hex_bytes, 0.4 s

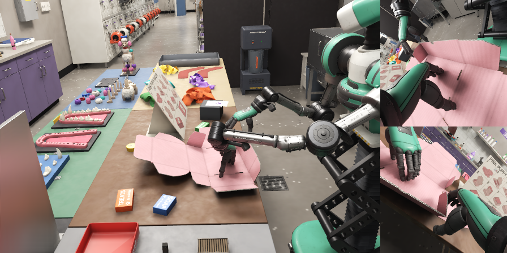R 180 625 1300, -18 98 -3, -98 -18 -9, 72, tips 15 3 124, 21 91 126, 4 90 125, -13 91 122, -27 92 108. L 105 660 1094, -12 99 7, -48 0 -88, 91, tips 17 5 124, 21 -101 126, 4 -102 125, -13 -102 122, -28 -101 104. Base. Camera 1476, -2 40 92, 100 5 0

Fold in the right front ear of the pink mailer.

8D480D7CC8CB8047F097C80288C8017FA76180080175380180074F8008027547FD8008008008008008000C380080080080B7F47FB800800800800800800800800800800800800
